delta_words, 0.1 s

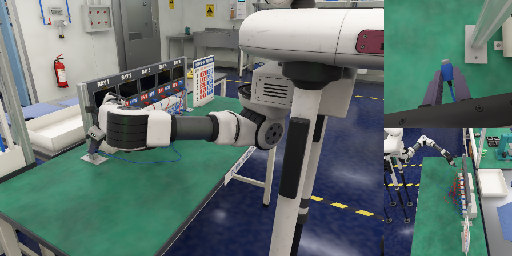R -377 484 932, -48 86 16, 29 -1 96, 19. Base. Camera 587, 0 39 92, 100 1 0

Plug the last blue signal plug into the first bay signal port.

R right 38 up 22 away 38 cw 3 close 9 B500500500
